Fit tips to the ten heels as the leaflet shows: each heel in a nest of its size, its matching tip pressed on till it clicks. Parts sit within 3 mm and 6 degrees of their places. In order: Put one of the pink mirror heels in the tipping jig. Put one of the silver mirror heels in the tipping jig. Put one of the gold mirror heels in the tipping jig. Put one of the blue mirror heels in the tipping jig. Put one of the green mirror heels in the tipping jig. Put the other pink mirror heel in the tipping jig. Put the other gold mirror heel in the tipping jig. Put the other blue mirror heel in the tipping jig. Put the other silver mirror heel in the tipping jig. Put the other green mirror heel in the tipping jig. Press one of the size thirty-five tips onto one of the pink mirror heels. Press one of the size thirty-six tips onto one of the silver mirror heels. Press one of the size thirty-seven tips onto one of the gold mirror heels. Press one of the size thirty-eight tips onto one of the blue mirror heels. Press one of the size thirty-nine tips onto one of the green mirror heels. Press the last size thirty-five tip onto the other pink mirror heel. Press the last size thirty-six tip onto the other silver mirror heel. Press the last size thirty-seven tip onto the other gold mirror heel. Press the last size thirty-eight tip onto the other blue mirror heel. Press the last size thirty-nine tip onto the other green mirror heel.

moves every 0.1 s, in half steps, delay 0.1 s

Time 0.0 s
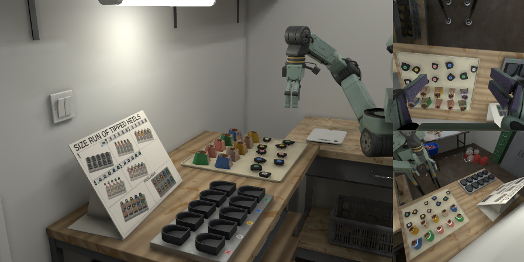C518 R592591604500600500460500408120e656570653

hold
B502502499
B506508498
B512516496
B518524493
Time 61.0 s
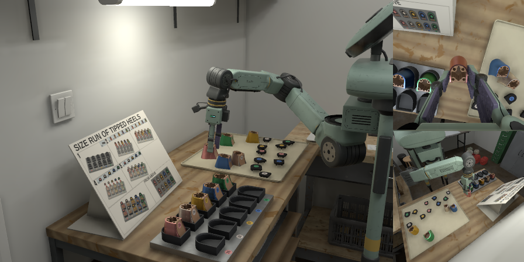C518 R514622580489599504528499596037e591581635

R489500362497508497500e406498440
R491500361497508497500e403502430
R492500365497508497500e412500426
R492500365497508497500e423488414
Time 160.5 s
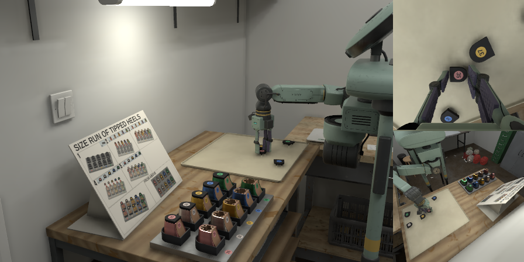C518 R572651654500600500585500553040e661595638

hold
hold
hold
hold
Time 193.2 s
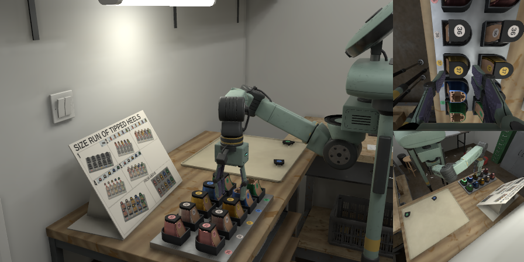C518 R525631510500600500411500545057e549584596

R554494607499468498500
R557498612499452498500
R561500616502442499500
R562500620502438499500e589530599
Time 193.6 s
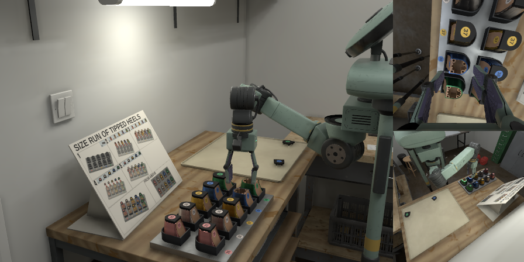C518 R536629530499600499404500526062e559588615

R561502618501438498500e613510594
R561502616501438498500e631498587
R562500620501436498500e651492577
R562500620502436499500e668490564
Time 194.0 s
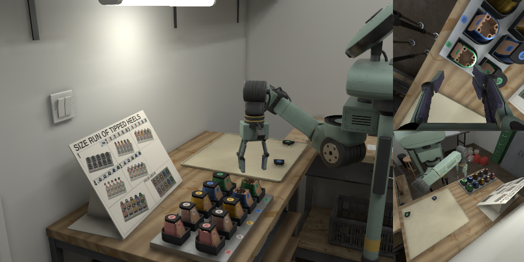C518 R548629554499600499402499483062e581593635

R562500615502436499500e671494544
R563500617501436498500e677498528
R561500616501438498500e672504511
R561502618501436498500e669508495
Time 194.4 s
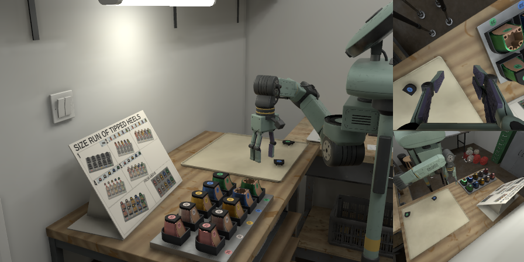C518 R561629578499600499419499441062e617592645

R561502618502436499500e660510479
R561506618502438499500e650506463
R558516614502440499500e639504454
R557528611502444499500e614516455
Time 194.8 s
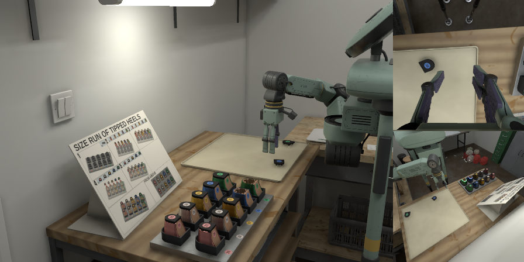C518 R573630602499600499452499412062e650595642

R546546589502458499500e578542473
R530558562502474499500e543554490
R516556535502486499500e522548498
R507544517
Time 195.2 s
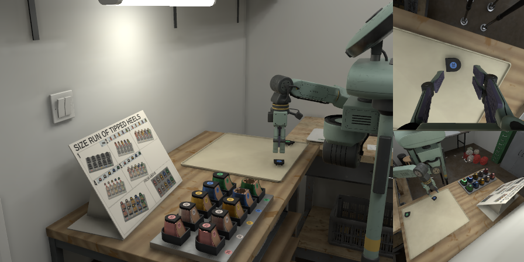C518 R583638620500600499481499402062e668603636

R501524504
R500508500
R500502500
hold
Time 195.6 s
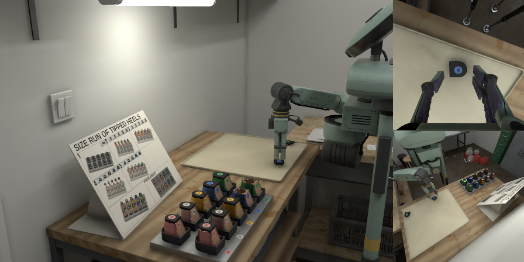C518 R584644622500600499484499401062e670607636

hold
R500510500
R500520500
R500528500
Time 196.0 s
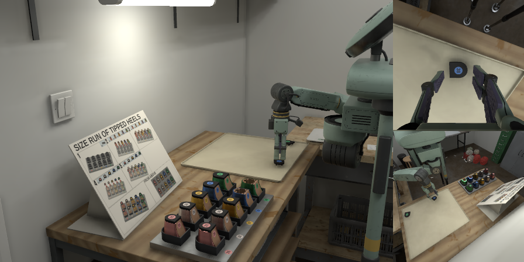C518 R584645622500600500484500401062e670608636

R500526500500502500489
R500522500
R500514500
R500506500
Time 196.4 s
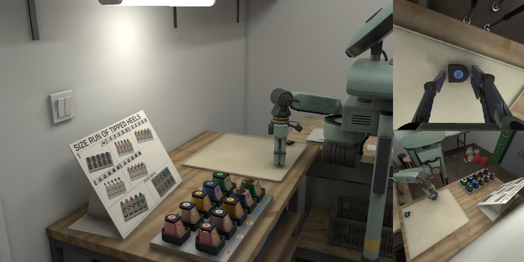C518 R584650622500600500483500401052e671611636

R500502500
hold
R500500500500500500482
hold
hold
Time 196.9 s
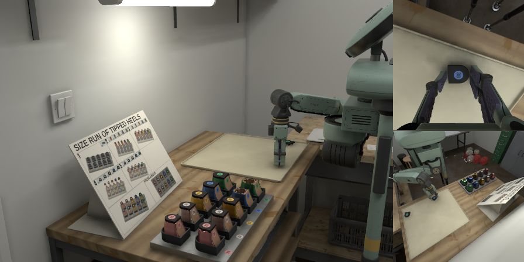C518 R584651622500600500483500401049e671611636

hold
hold
hold
hold
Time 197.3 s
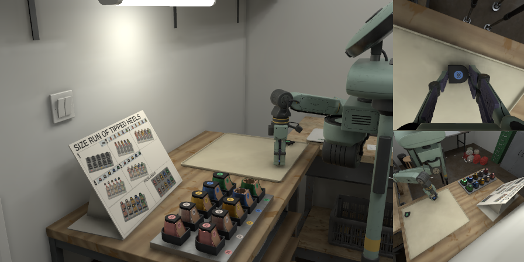C518 R584651622500600500483500401043e671611636

hold
Re499508502
Re492528509
Re483544513
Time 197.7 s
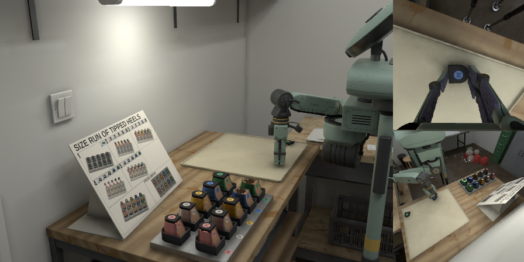C518 R584651622500600500483500401043e671612636

Re481542512
R500480500e492490502
R499454498e499450496
R494422487502510499500e491420496
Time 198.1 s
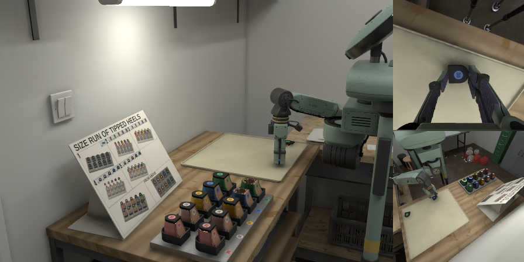C518 R584648622500600500483500401043e668617638

R485404471500522500500e477414498
R469408442500542500500e461392495
R454430411498562501500e450376485
R441460388498574501500e428386489
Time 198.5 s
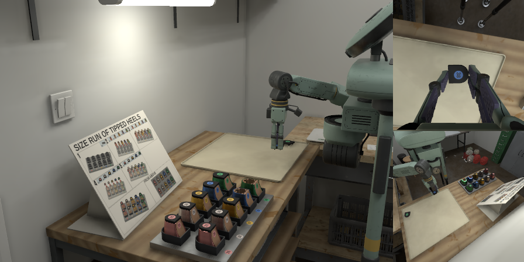C518 R580630613500600501462501408043e664598637

R437484383498576501500e401432510
R436496379498578501500e372464525
R436500379498578501500e354474521
R437500377499578502500e346474509
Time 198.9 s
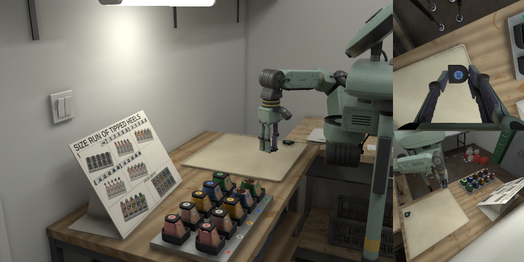C518 R567626589501600501419501441043e644581638

R437502377499578502500e342478494
R435502375499578502500e338480478
R433500378497578503500e339486461
R436500379499578502500e342496450
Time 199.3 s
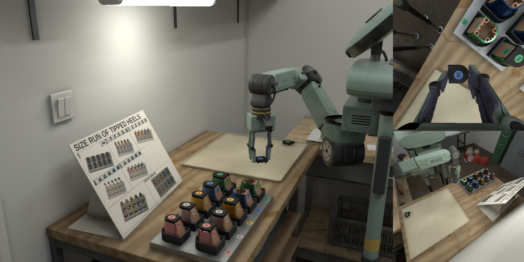C518 R553626564501600501400501492043e611575637

R438500378498576501500e347506438
R443502389499562502500e360520434
R449502402499544502500e374536439
R462502426499524502500e402540449
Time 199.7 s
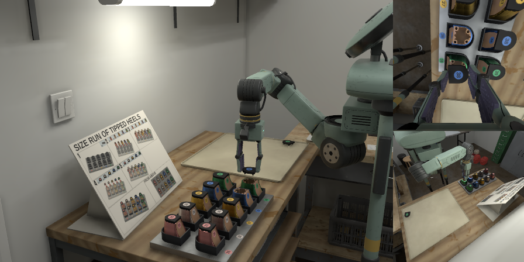C518 R541626541501600501408500539043e579575624

R472502446498510501500e426540461
R483502470e458526477
Re483512490
R499500498
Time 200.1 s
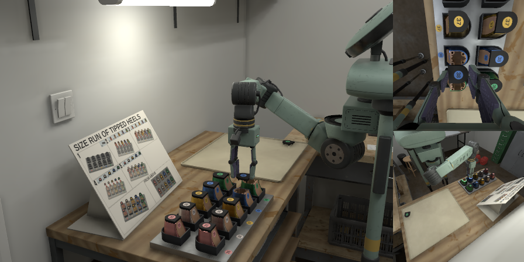C518 R536627531500600500411500546043e564582615

hold
hold
R495506491
R490512480
R486520473
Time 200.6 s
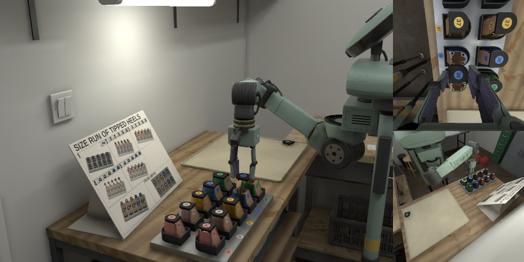C518 R536627530500600500411500546043e563582615

R486522475
R491520482
R495516491
R499512496
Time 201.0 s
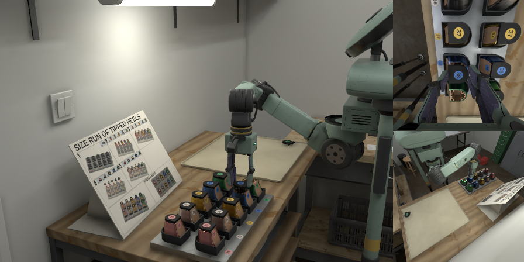C518 R533631525500600500411500546043e559583611

R500510500
R500508500
R500506500
R500512500
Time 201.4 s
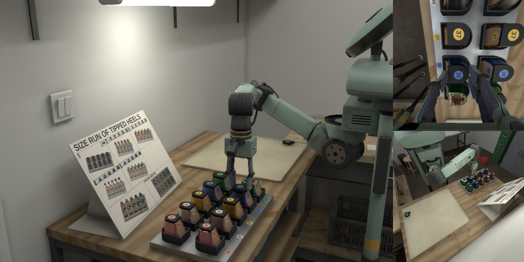C518 R533633525500600500411500546044e559584611

R500522500
R500526500
R500532500501500498500
R500532500
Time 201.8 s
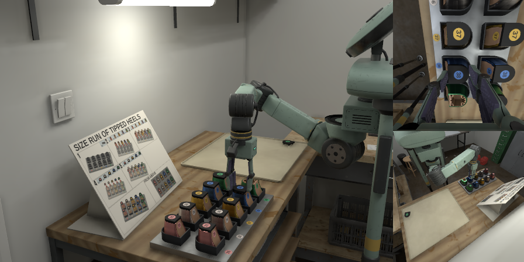C518 R533634525500600500411500546044e558584611

hold
hold
R500514500
R500504500500500500500
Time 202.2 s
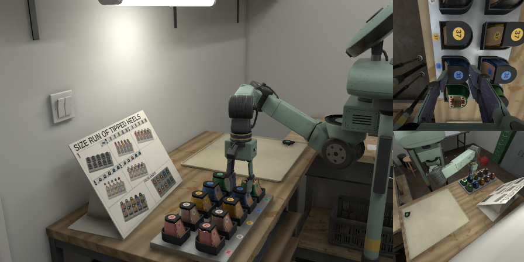C518 R533635525500600500411500546044e558584611

R500502500
R500500500500500500515
hold
hold
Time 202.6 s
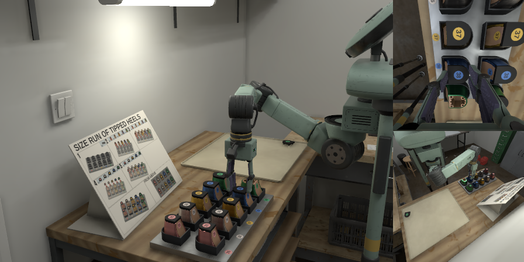C518 R533635525500600500411500546046e558584611

hold
hold
hold
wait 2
R506482513
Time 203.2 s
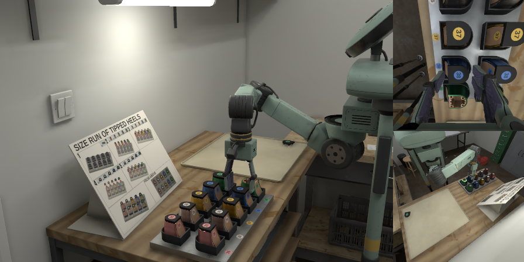C518 R533635525500600500411500546060e558584611

R515466529
R530466562500502500500
R541482592500502500505
R551494610499504498500
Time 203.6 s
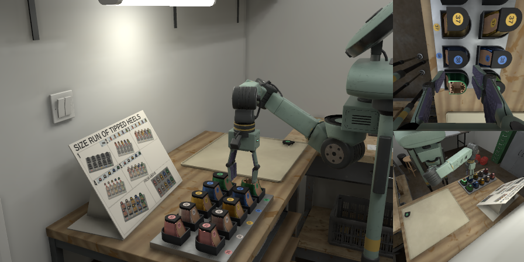C518 R537629534499600500412499547059e564583616

R556498621499506498500
R559500625501508498500
R558502627502508499500e635526578
R556502623502508499500e651514562
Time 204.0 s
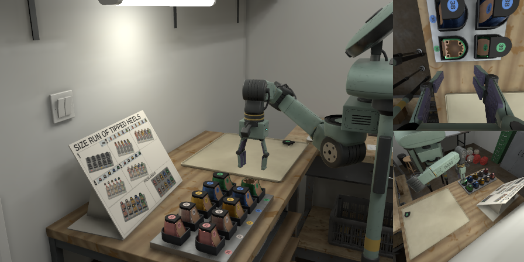C518 R549629558499600500414500550065e584590635

R558500623501508498500e669500545
R558500623501508498500e674500527
R557500625501508498500e674502510
R558500627501508498500e669502493
